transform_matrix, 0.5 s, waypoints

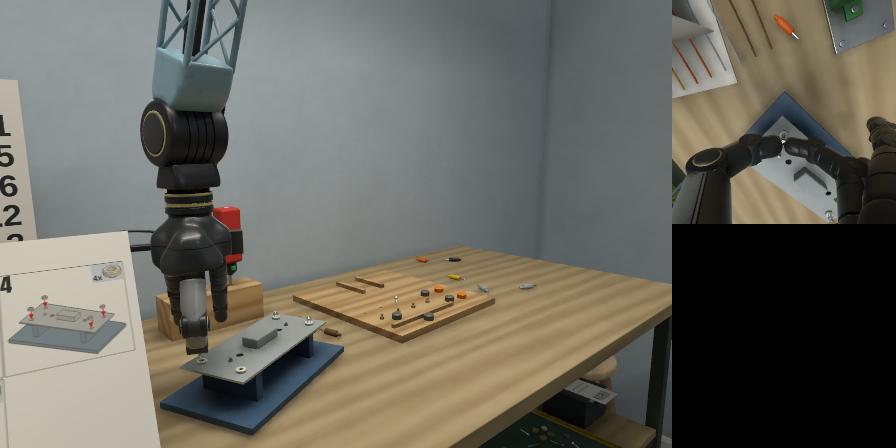R 733 66 85, -1 2 -100, 64 -77 -2, 1, tips 0 -14 158, 30 111 167, 0 10 160, -30 111 168. Camera 296 537 349, 43 -89 -17, -90 -43 -2
matrix: 0.768 0.640 -0.011 0.733 0.640 -0.768 0.016 0.066 0.002 -0.020 -1.000 0.085; gripper: 0.001; thumb: 0.000 -0.014 0.158; index: 0.030 0.111 0.167; middle: 0.000 0.010 0.160; ring: -0.030 0.111 0.168

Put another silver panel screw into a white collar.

matrix: 0.768 0.640 -0.011 0.732 0.640 -0.768 0.016 0.064 0.002 -0.019 -1.000 0.081; gripper: 0.000; thumb: 0.000 -0.012 0.157; middle: 0.000 0.008 0.158; ring: -0.030 0.110 0.167
